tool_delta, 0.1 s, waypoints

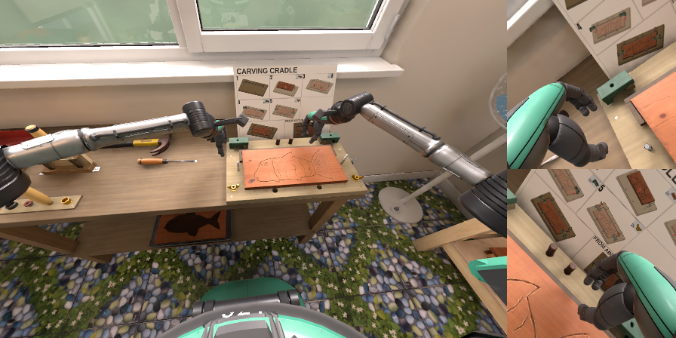R 223 442 510, -5 100 -1, -36 -1 93, 29, tips 15 25 124, 24 69 126, 6 69 125, -10 40 66, -21 39 60. L -105 429 438, 6 100 2, 7 1 -100, 50, tips 15 -14 124, 24 -79 125, 6 -79 125, -10 -40 66, -21 -40 59. Base. Head -6 44. Camera 512, 1 79 62, 100 -1 0

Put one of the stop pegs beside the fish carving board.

R518523501500497491501t500500500i500500500m500500500r500501500l501500499 L489489497500498505501t500500500i500500500m500500500r500500500l500500499 B500500500
